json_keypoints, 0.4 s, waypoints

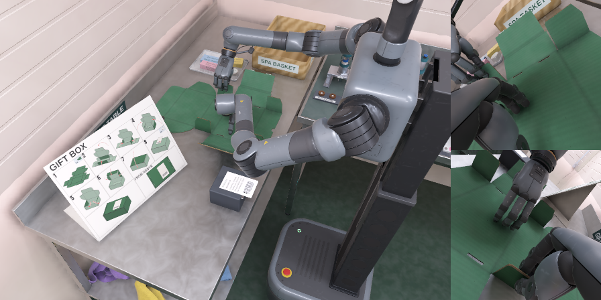R 618 -307 58, 4 -1 -100, 5 100 -1, 0, tips 17 36 123, 24 51 125, 6 52 124, -13 52 121. L 523 -147 17, 1 -1 -100, -24 97 -1, 80, tips 16 4 123, 28 -93 125, 6 -93 124, -17 -95 121. Base. Camera 126 924 1099, 25 -63 -74, -93 -37 0
{"right": {"points": [612.6, -305.5, 177.9, 617.2, -316.7, 58.1, 618.2, -296.8, 57.9], "thumb": [16.9, 36.0, 122.9], "index": [23.8, 50.7, 124.6], "middle": [5.6, 52.1, 123.8], "ring": [-13.0, 51.7, 121.2]}, "left": {"points": [521.9, -146.0, 136.6, 511.2, -98.8, 15.9, 535.5, -196.1, 17.4], "thumb": [16.0, 3.9, 123.4], "index": [27.8, -93.0, 125.0], "middle": [5.6, -92.9, 123.9], "ring": [-16.9, -95.5, 121.0]}, "base": [0.0, 0.0, 0.000]}

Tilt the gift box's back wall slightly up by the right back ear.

{"right": {"points": [567.9, -303.6, 178.1, 602.8, -315.9, 63.5, 603.8, -296.0, 63.4], "thumb": [18.8, 49.5, 118.3], "index": [22.8, 42.4, 121.5], "middle": [5.6, 49.1, 122.5], "ring": [-13.0, 48.8, 120.1]}, "left": {"points": [522.0, -141.7, 117.6, 510.7, -95.9, -3.0, 534.5, -190.3, -1.8], "thumb": [16.9, -0.7, 124.2], "index": [27.8, -94.0, 124.9], "middle": [5.6, -95.0, 124.9], "ring": [-17.2, -95.3, 121.0]}, "base": [0.1, 0.0, 0.000]}
